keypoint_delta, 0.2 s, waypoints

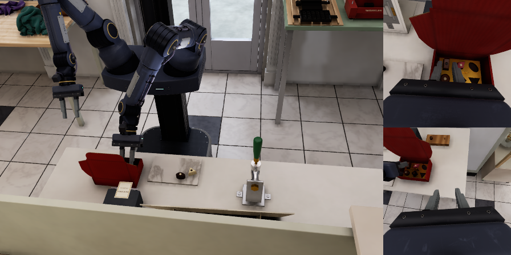R -554 893 1039, 3 77 -64, -100 1 -5, 40. L -325 1008 857, -9 70 -71, -99 1 14, 25. Base. Camera 1835, -5 69 72, 100 7 0

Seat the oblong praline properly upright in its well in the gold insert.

R500500500500500500500500500 L500500497499498498499498497 B500500500
